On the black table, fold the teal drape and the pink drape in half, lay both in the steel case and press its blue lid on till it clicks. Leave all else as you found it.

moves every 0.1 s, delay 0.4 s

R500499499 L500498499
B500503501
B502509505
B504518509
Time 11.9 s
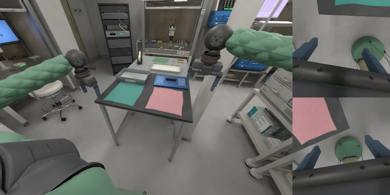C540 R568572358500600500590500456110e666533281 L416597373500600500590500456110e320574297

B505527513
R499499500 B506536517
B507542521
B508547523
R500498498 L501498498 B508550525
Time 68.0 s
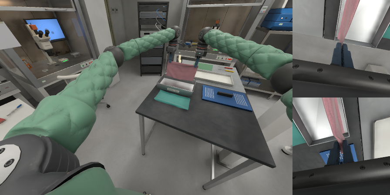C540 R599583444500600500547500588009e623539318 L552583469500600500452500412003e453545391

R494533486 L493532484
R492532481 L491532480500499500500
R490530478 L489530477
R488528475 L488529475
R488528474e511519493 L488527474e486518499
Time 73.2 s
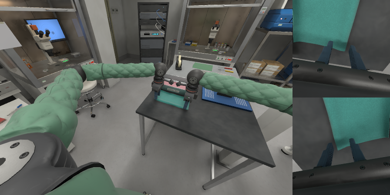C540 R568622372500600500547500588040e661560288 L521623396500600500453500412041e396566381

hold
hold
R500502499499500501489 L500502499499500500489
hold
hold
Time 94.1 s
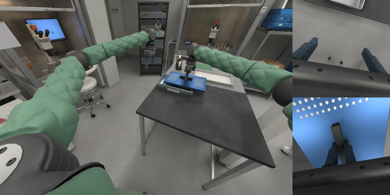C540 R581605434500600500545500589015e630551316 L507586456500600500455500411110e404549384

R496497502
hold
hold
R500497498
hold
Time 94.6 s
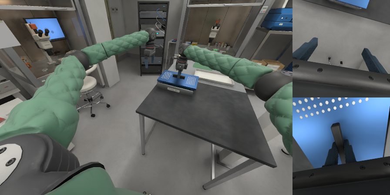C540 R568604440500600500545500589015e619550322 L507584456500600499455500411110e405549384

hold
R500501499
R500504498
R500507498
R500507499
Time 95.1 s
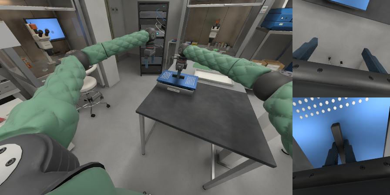C540 R568605440500600500545500589015e618550322 L507584456500600500455500411110e405549384

R500508499
R500507498
R501505498
R501502498
R500501498
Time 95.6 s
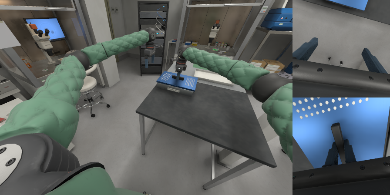C540 R568609440500600500545500589015e618552323 L507584456500600500455500411110e405549384

hold
hold
R501503498
R501505498
R501510498
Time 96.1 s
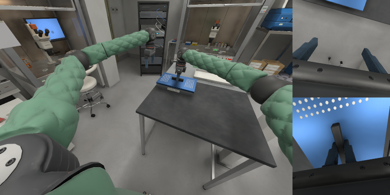C540 R568611440500600500545500589015e618554323 L507584456500600500455500411110e405549384

R501514498
R501518498
R501522498
R501524498
R501526498
R501527498
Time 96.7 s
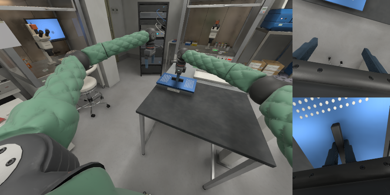C540 R568612441500600500545500589015e618555323 L508584457500600500455500411110e405549385

hold
R501499500500500500500 L501500500
hold
hold
hold
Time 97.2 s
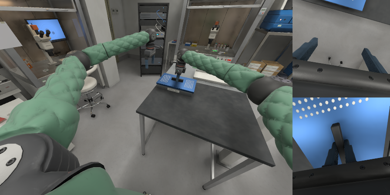C540 R568612442500600500545500589016e617556325 L508585458500600500455500411110e406549386

hold
R500496498
R500494498
hold
hold
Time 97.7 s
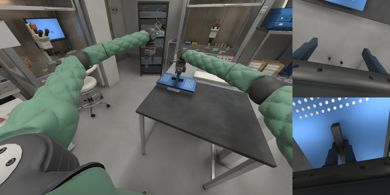C540 R568612441500600500545500589015e617555323 L508585457500600500455500411110e405549384

R500497498501500500534
R500498498
R500499498 L500498498
hold
R501500499
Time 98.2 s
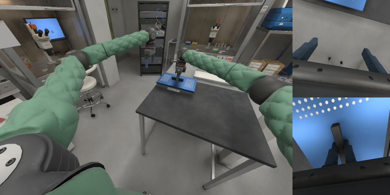C540 R568612440500600500545500589015e618555322 L507585456500600499455500411110e404549384

hold
R500495499
R500490498
R500481497
R501474496500500500512e492490504 Le509504503
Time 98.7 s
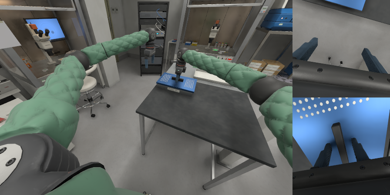C540 R568612441500600501545499589049e618555323 L507584456500600500455500411110e405549384

R501470490e498487500
R502466484500500500536
R503467477
R504468471500500500527
R504471471
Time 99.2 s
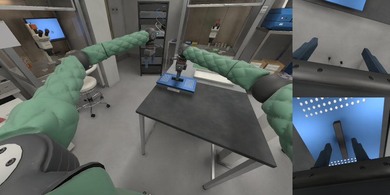C540 R568605440500600501545499589049e618551322 L507584456500600500455500411110e405549384

R503476474
R502483481e505495497
R501489488
hold
R501498497
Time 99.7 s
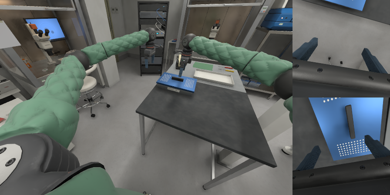C540 R569588428500600501545499589109e629543316 L507584456500600500455500411110e405548384

hold
hold
hold
hold
R500499498
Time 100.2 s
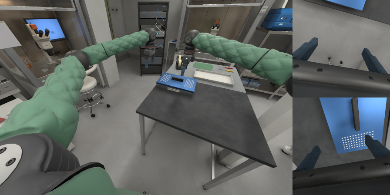C540 R570584423500600501545499589109e633541313 L507585457500600500455500411110e405549384

hold
hold
hold
hold
hold
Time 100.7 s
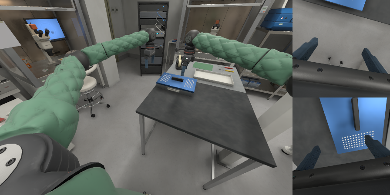C540 R570584423500600501545499589109e633541313 L507585456500600500455500411110e404549384

hold
hold
hold
hold
hold
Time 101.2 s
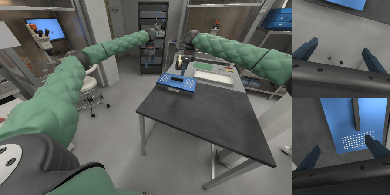C540 R570584423500600501545499589109e633541313 L507585456500600500455500411110e404549384

done
